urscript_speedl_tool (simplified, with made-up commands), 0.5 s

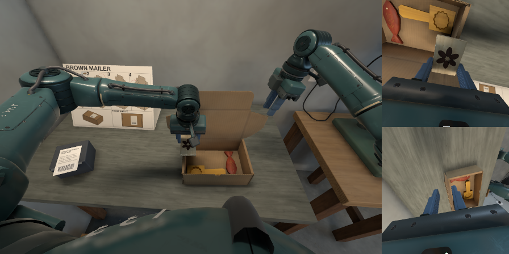R 269 347 425, -17 99 -2, 0 -2 -100, 29. L -10 452 373, -1 99 17, -100 -1 1, 55. Base. Head 15 46. Camera 588, 0 72 70, 100 0 0

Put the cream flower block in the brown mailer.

right: speedl(in_tool([0.000, 0.000, 0.000, 0.00, 0.00, 0.00]), a=5)
right: rq_move(188)
left: speedl(in_tool([-0.011, -0.186, 0.089, 0.01, -0.01, 0.01]), a=5)
left: rq_move(149)
set_base([0.000, 0.000, 0.000])
set_head([0.00, 0.00])
